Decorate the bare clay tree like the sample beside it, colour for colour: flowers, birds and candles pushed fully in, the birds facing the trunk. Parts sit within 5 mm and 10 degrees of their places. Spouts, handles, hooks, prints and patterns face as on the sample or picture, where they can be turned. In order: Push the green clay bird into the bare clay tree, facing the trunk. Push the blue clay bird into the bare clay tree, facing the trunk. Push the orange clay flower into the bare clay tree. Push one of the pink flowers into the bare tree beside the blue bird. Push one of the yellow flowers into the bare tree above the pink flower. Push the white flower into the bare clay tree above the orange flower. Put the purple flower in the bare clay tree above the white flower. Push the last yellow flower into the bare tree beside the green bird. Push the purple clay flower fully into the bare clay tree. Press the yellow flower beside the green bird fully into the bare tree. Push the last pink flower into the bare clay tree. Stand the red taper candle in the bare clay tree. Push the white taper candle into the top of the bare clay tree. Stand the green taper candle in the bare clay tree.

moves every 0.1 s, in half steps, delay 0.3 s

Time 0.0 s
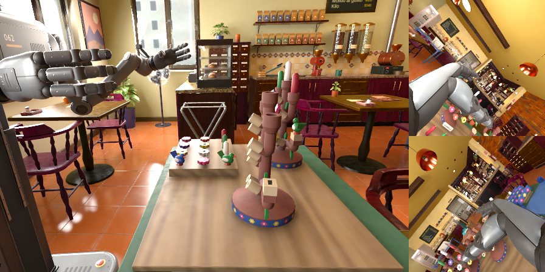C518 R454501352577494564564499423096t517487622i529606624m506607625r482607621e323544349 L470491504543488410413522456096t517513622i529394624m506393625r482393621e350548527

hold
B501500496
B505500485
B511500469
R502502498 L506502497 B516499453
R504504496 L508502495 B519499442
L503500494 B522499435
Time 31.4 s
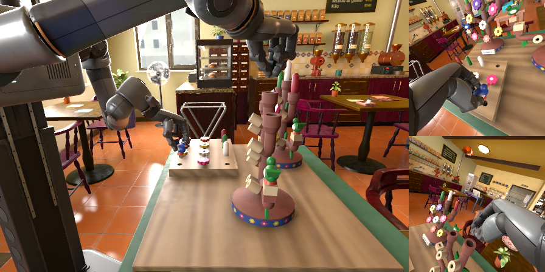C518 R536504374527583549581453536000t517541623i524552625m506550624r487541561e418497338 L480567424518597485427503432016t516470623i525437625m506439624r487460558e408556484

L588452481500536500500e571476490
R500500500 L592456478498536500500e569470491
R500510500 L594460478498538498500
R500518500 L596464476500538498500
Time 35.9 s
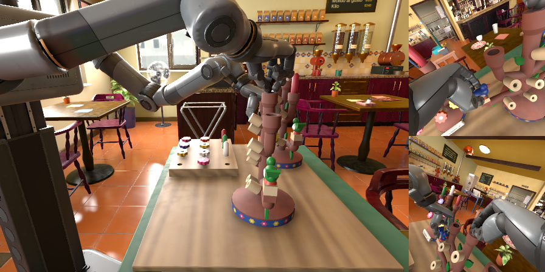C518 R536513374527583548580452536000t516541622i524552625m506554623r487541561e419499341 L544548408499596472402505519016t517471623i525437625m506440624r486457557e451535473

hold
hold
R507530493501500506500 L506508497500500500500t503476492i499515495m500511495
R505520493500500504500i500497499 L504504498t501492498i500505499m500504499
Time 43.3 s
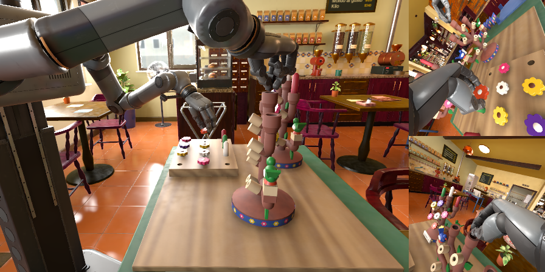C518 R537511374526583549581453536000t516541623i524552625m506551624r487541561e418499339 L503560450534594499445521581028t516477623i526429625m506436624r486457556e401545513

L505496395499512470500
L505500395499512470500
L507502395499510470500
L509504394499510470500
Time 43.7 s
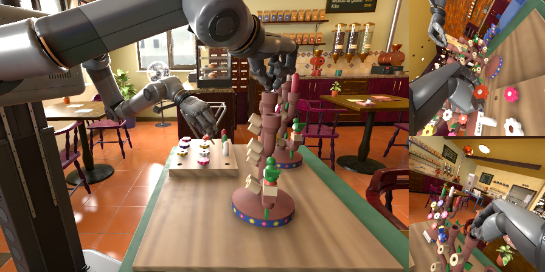C518 R537511374526583549581453536000t516541623i524552625m506551624r487541561e418499339 L504558426554584495458532585028t516477623i526429625m506436624r486457556e403552502

L513506396499512468500e514512438
L517510398499512470500e529504453
L524516403499510472500e542498459
R500500500 L531520414499510472500e535498450
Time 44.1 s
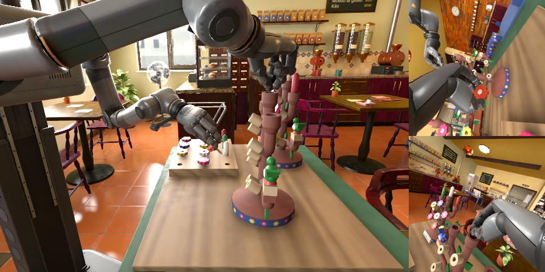C518 R537511374526583549581453536000t516541623i524552625m506551624r487541561e418499339 L507558405569572491471539587028t516477623i526429625m506436624r486457556e404556488

L530522441500508478500e517500450
L526520465501506486500
L517512486
L508504499
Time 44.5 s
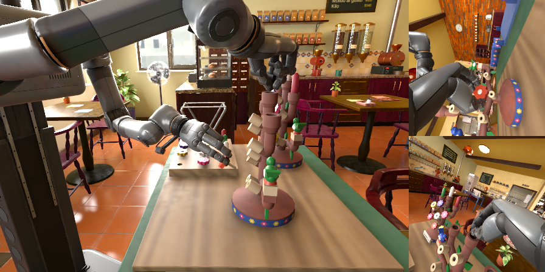C518 R537511374526583549581453536000t516541623i524552625m506551624r487541561e418499339 L513561381583553484490544589028t516477623i526429625m506436624r486457556e412556476

hold
hold
hold
hold
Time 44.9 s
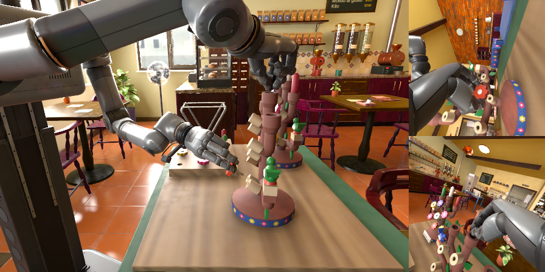C518 R537511374526583549581453536000t516541623i524552625m506551624r487541561e418499339 L516563378585550482493544590028t516477623i526429625m506436624r486457556e413556471

L506504501500502502500
L512508501500504504500
R500500500500502500500 L514508501500504504500
R500502500 L512508499
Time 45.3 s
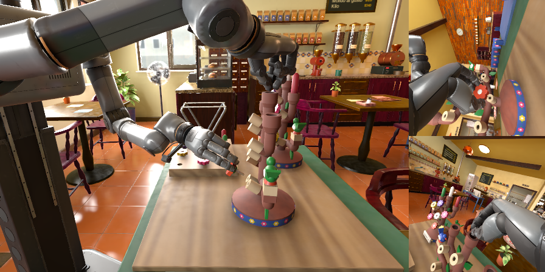C518 R537511374526583549581453536000t516541623i524552625m506551624r487541561e418499339 L517563378585550482493544590028t516477623i526429625m506436624r486457556e413556471

R502514498 L510506497
R504524496500500502500 L510506497
R504528496 L516510496
R506536495498500504500 L522516496
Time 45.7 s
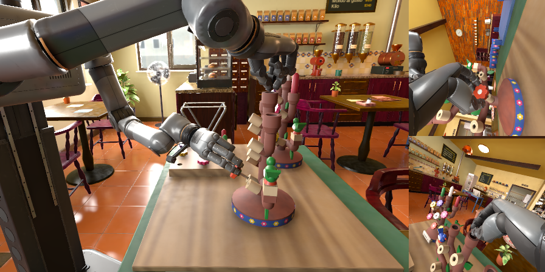C518 R537512374527583549581453535000t516541623i524552625m506551624r487541561e418500339 L520565378583552481494543590028t516477623i526429625m506436624r486457556e418555473

R506538495 L528520495
L530522495502498502500
L530524495502498504500
L528522497
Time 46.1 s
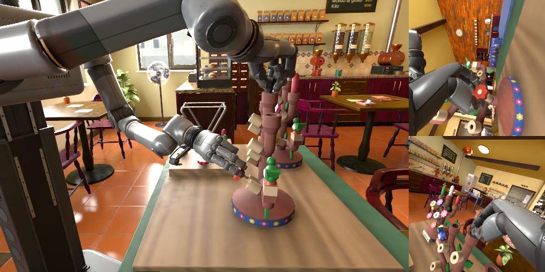C518 R537513374527583549580452535000t516541623i524552625m506553623r487541561e418499341 L522566378584551480494544590028t516477623i526429625m506436624r486457556e419554471

L522518500
R510536497 L520518500
L514514499
L510508499500500500500
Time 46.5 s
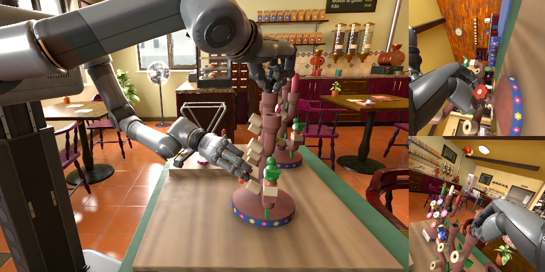C518 R536513373528583549580452535000t516541623i524552625m506554624r487541561e418500340 L525568377583552481494543590028t516477623i526429625m506436624r486457556e421554468

L508506499
Lt506468489i498520494m500512495
L508506499
hold
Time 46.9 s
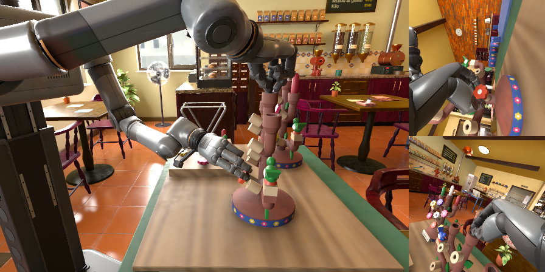C518 R537513374528583549580452536000t516541623i524552625m506553623r487541561e418500340 L525568377584551480494544590028t516477623i526429625m506436624r486457556e421554469

hold
R506526495 L506504497t503475493i499515496m500509497
R504516498500500504500 L504502500500500500500t501491498i500505499m500503499
R502502500 L502502500t500501500i500499500m500499500
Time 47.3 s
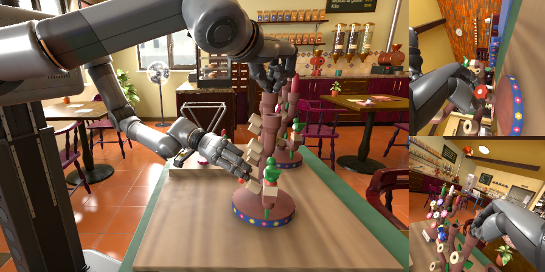C518 R537513374528583549580452536000t516541623i524552625m506552623r487541561e418499340 L525568377584551481494544590028t517477623i526429625m506436624r486457556e421554469

R500492500502500502500 L500500500t500501500i500499500m500499500
R500490500 Lt500502500i500498500m500498500
Lt500502500i500498500m500498500
Lt500505500i500495500m500492500r500501502
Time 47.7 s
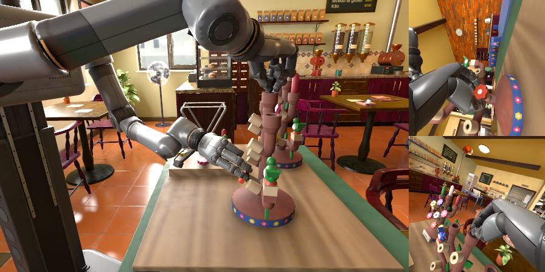C518 R537512374527583549581453536000t516541623i524552625m506552624r487541561e418500340 L525568377584551481494544590030t517478623i526428625m506435624r486457556e420554469

Li501495500m500489500r500501505
Lt500502500i500497500r500502508
L498498500t500501500m500495500
L488492503t500505500i500495500m500494500r500501505
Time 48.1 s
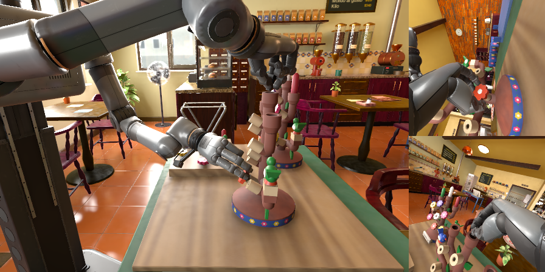C518 R537511374527583550581453535000t516541623i524552625m506551624r487541561e418500339 L525568377584551481494544590036t517481623i526425625m506432624r486458556e420554469

L477484512500500502500t500508500i501494500m500493500r500500503
L471478531501498508500t500507500
L469476552500496516500m500496500
L472476575500494522500r500500501
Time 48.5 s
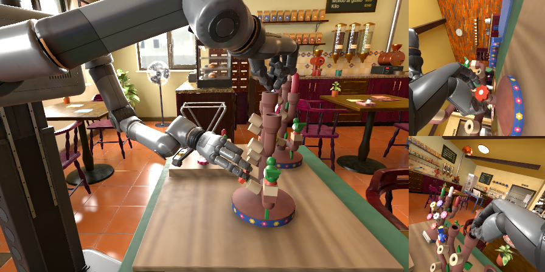C518 R537511373527583550581453535000t516541623i524552625m506551624r487541561e418499339 L523567378583552481494544590049t517486623i527420625m506421624r487460565e420554470

L475480591501492526500
L478486597503492526500
L480490599503492526500
L478492599503492528500
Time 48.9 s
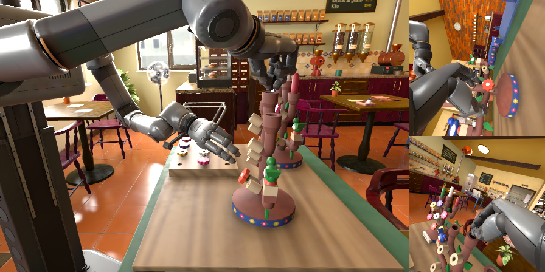C518 R537511374527583550581453535000t516541623i524552625m506551624r487541561e418499339 L517562388578560483487542590059t517491623i527416625m506416624r487460566e420553485

L478492601503490528500e485460582
L477494601501490528500
L474498599501492526500
L474500599503492526500
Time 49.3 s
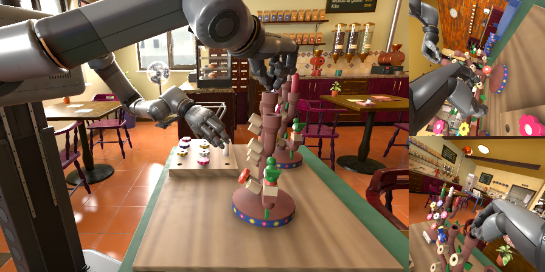C518 R537511374527583550581453535000t516541623i524552625m506551624r487541561e418499339 L511560413564576489471536589059t517491623i527416625m506415624r487460567e420545506

L472500597503490528500
L468502598503490528500
L468506596503492526500
L466508596503492526500
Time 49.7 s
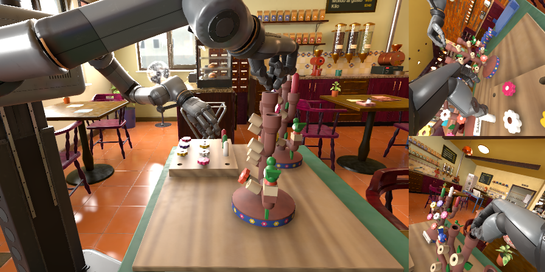C518 R537511374527583550581453535000t516541623i524552625m506551624r487541561e418499339 L504560435548588494459529587059t517491623i527416625m506415624r487460567e414534524

L464510594503492528500e456430543
L460514593503492528500e453436533
L459520591505490526500
L461526585505490526500
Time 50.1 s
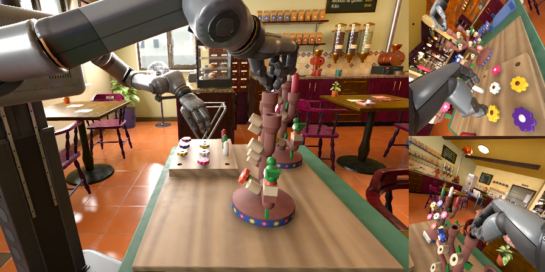C518 R537511374527583550581453535000t516541623i524552625m506551624r487541561e418499339 L497561454532595497450520584059t517491623i527416625m506415624r487460567e406517538

L464532574503492524500
L475534551502494518500
R500500500i500498499 L487530530501496512500
R500500500 L495518513
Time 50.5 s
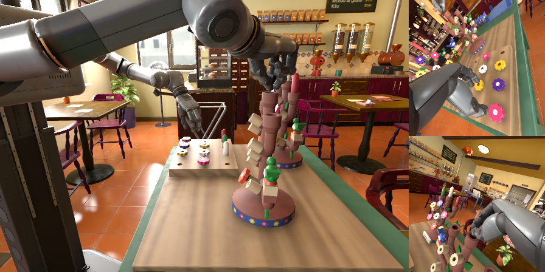C518 R537511374527583550581453535000t516541623i524552625m506551624r487541561e418499339 L485566475510599500441506581059t517491623i527416625m506415624r487460567e395505544

L498508504
hold
hold
L500512500500500502500t500496500i500502500m500503500
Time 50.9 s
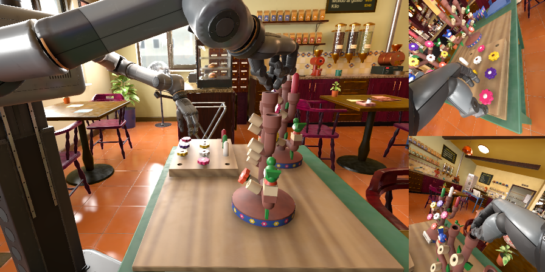C518 R537511374527583550581453535000t516541623i524552624m506551624r487541561e418500339 L482571480503600500439501579059t517491623i527416625m506415624r487460567e392503544

L500522500t500494500i500504500m500505500
L500526502502498500500
L500526502t500495500i500504500m500505500
L500522500500500500500t500496500i500505500m500505500
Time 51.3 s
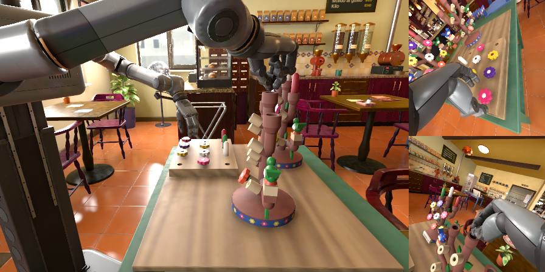C518 R537511374527583550581453535000t516541623i524552624m506551624r487541561e418500339 L482573480502600501439501579057t517490623i527417625m506417624r487460567e393503544

L500518500i500505500m500505500
L500510500t500497500i499506500m500505500
Lt500496500i499506500m500505500
Li499506500m500505500
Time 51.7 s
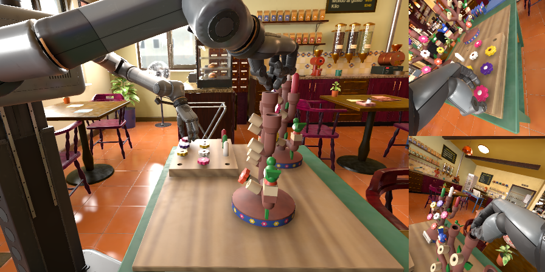C518 R537511374527583550581453535000t516541623i524552624m506551624r487541561e418500339 L482578481502600501439500579045t517484623i526422625m506423624r487460567e394505544

Lt500496500i499506500m500505500
Lt500501500i500502500m500505500
Lm500505500
Lm500505500
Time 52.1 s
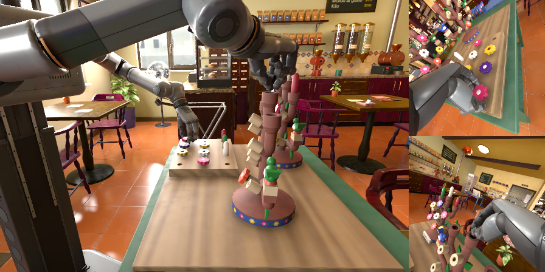C518 R537511374527583550581453535000t516541623i524552624m506551624r487541561e418500339 L482579481502600501439500579036t517481624i526428625m506429624r487460567e394506543

Lm500505500
Lt500493499i500505499m500502499
Lt501484498i499509498m500505498r500500497
Lt502475495i499513497m500509496
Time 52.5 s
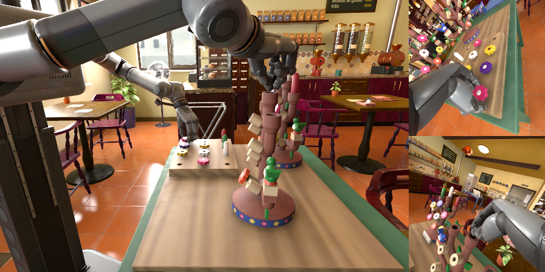C518 R537511374527583550581453535000t516541623i524552624m506551624r487541561e418500339 L482579481502600501439500579034t517483624i526429625m506434625r487460567e394506543

Lt502475494i499513497m500510496r500500497
L500498500t502475493i499515496m500511495r500500497
L500490500i499516496r500500497
L500478500t503476494m500511496
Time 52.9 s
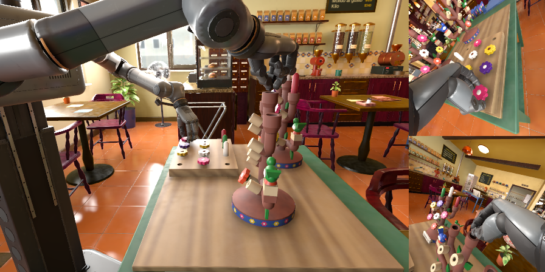C518 R537511374527583550581453535000t516541623i524552624m506551624r487541561e418500339 L482579481502600501439500579030t517480624i526430625m506435624r487460565e394506543

L500468500r500500497
L502460498
L508456485499500492500
L521454468498502482500r500499498
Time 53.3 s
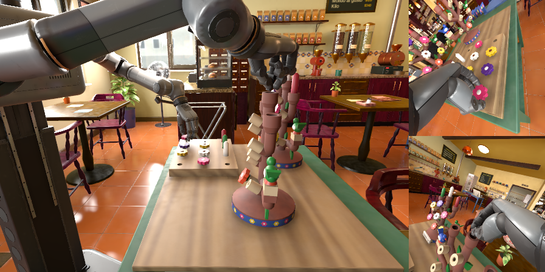C518 R537511374527583550581453535000t516541623i524552624m506551624r487541561e418500339 L482576481502600501439500579029t516479623i526431625m506436624r487460561e393505544

L532456444495502476500
L541460427495502472500
L544466419495502468500r500499498
L543474415495502468500t504472492i499517495m500512495
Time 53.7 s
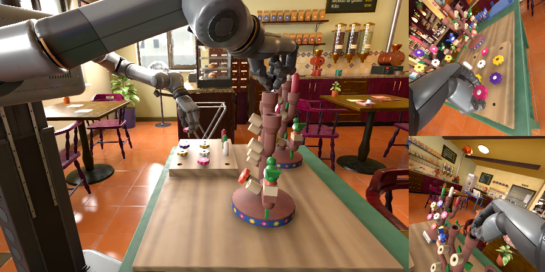C518 R537511374527583550581453535000t516541623i524552624m506551624r487541561e418500339 L486566476511599500440506579029t516479624i526431625m506436624r487459559e393504544

L539478413495502470500t504469490i498519494m500513494r500499499
L537480412495502468500t504466489i498520494m500515494
L535484412495502468500
L533486408495504468500
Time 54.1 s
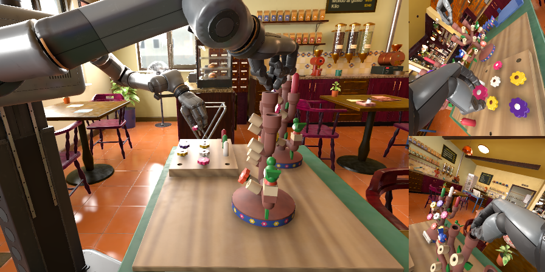C518 R537511374527583550581453535000t516541623i524552624m506551624r487541561e418500339 L496560458533594497444522580029t516479624i526431625m506436624r487458556e399516539

L531488408495504468500
L528490406495502470500
L526494407495502470500
L524496405495502468500
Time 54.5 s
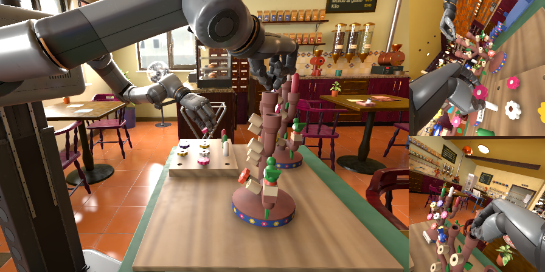C518 R537511374527583550581453535000t516541623i524552624m506551624r487541561e418500339 L504556440551586493451535580029t516479624i526431625m506436624r486457557e406535526

L522498405495502468500
L522500407497502468500
L523508413497502470500
L526514421497502474500
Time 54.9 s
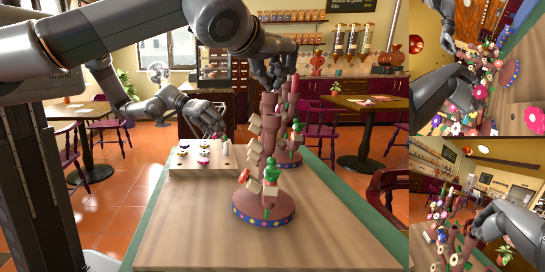C518 R537511374527583550581453535000t516541623i524552624m506551624r487541561e418500339 L511554419569572490462548579029t516479624i526431625m506436624r486457557e408549505

L524516445498502480500
L521514470497502486500
L513510489t505469490i498518494m500513494
L506504499500500498500t504475493i499515496m500509496
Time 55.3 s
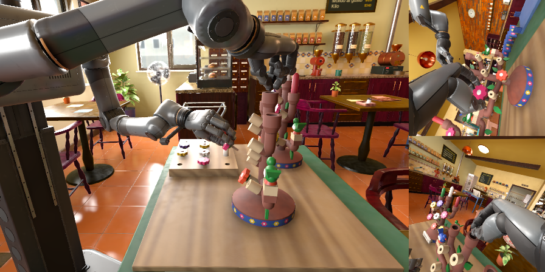C518 R537511374527583550581453535000t516541623i524552624m506551624r487541561e418500339 L517555399583555487475556579029t516479624i526431625m506436624r486457557e405557481

hold
hold
L500500500
hold
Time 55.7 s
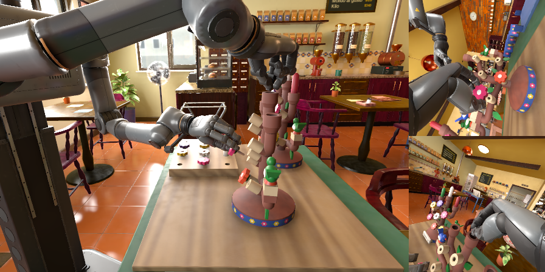C518 R537511374527583550581453535000t516541623i524552624m506551624r487541561e418500339 L520558395586549486480558579029t517479624i526431625m506436624r486457557e404557472

L502500500
L506502499500502502500
L512504499500504504500
L514506499500504504500
R500502500 L512508499
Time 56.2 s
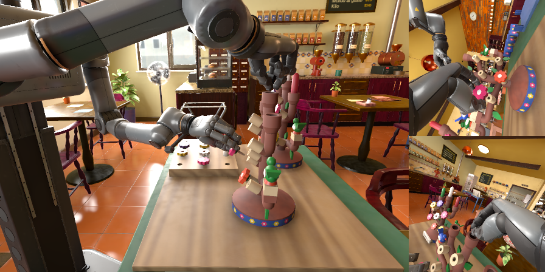C518 R537511374527583550581453535000t516541623i524552624m506551624r487541561e418500339 L520558395586549485480558579029t517479624i526431625m506436624r486457557e404557472

R502512498 L510508499
R504524496498500502500 L510506497
R504528496 L514508495
R506536495498500504500 L518514496
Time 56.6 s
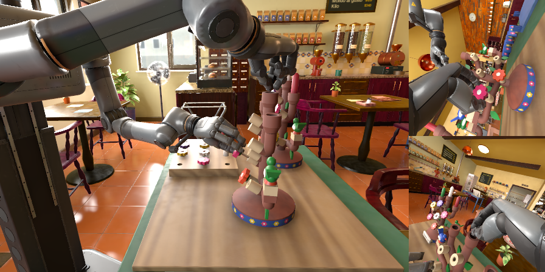C518 R537512374527583550581453535000t516541623i524552624m506551624r487541561e418500339 L523559395584551484480558579029t517479624i526431625m506436624r486457557e409557475

R508538495 L524518495502500502500t503472492i499517495m500511496
L528520495t503469490i498519494m500512495
L528522495t504466488i498520493m500514494
L528524497
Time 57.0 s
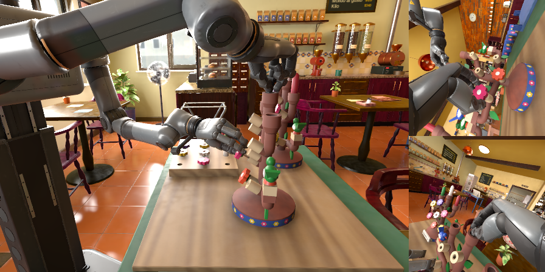C518 R537513373527583549580452536000t516541623i524552624m506553623r487541561e419499341 L525560394585551484480558579029t517479623i526431625m506436624r486457557e410556473

L528526497i498520494
L526526497t505466489
R505536506t502514495i499491497m500489496 L520524500502498504500
Rt504525489i499485494m500483493
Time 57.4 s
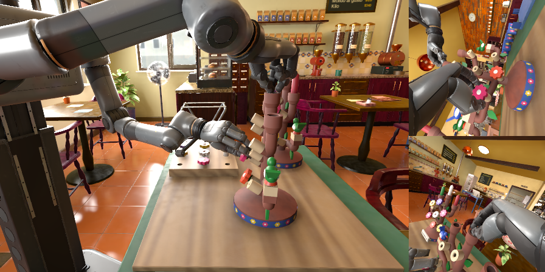C518 R537513372528583549580452535000t516541623i524552624m506556624r487541561e419499341 L528562393585551484481558579028t516479623i526431625m506436624r486457557e413556471

Rt505530484i499482492m500480490r500501498 L506516503500500504500
R501536512t506527485 L498508504
Rt506525486m500481491r500501497 L496508504
Rt506524487 L498506504
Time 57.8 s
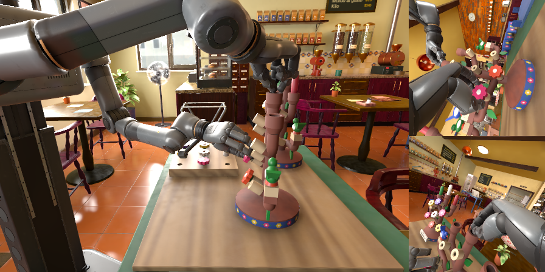C518 R538513372529583549580451535000t515546622i524552625m506556625r487541561e419499341 L530562393585551484481558579029t516478623i526430625m506436624r486457557e414556470

Rr500500498
hold
Rt506521488i499483492m500484493r500501498
Rt504514493i499488495m500488496r500501498
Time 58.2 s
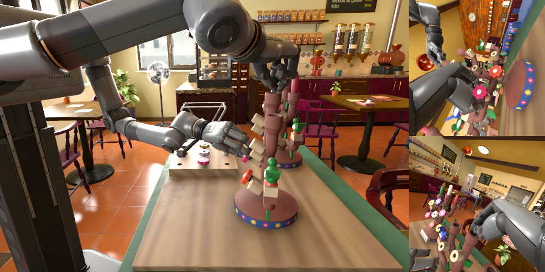C518 R538513372528583549580452535000t515548621i524552625m506554623r486543558e419499341 L529562393584551483480558579029t517478623i526430625m506436624r486457557e414556471

Rt503506496i499492497m500492498r500501498 L504508502
R503538506t502499499i500497499m500496500r500501498 L510512501500502502500
R503542506t501496500i500499500m500498501r500500499 L516516500499504506500
R503542506r500499502 L522520498499506508500
R505542506r500498504 L528524497501506508500
Rt501500500m500496500r500498505 L530526499499506510500
